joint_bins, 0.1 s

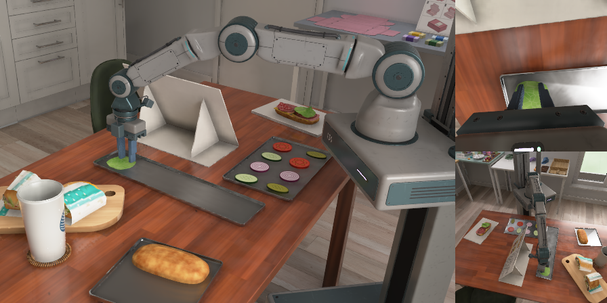R joints 24 80 -2 43 3 57 109, 691 -291 18, 1 1 -100, -71 70 0, 29. Torso joints 558. Base. Camera 700 1059 717, -20 -87 -45, -98 20 5

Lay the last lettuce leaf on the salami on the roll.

128 128 128 128 128 128 128 68 128 128 128 128
